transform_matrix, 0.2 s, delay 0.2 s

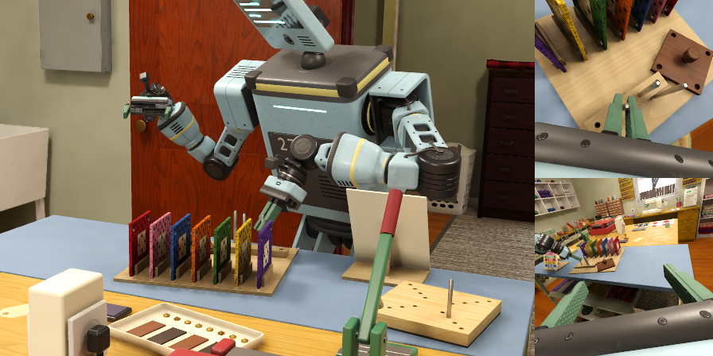R 257 -479 261, 77 62 -17, 63 -78 1, 110. L 484 127 74, 55 -21 -80, -37 -93 -1, 7. Base. Camera 1864 1159 548, -79 -58 -20, -60 80 2
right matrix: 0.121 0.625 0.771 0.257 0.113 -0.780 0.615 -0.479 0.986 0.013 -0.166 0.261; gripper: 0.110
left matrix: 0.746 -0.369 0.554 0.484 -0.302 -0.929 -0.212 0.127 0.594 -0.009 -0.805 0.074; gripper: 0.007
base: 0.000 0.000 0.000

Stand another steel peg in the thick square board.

left matrix: 0.746 -0.370 0.553 0.489 -0.308 -0.929 -0.206 0.137 0.590 -0.017 -0.807 0.134; gripper: 0.000
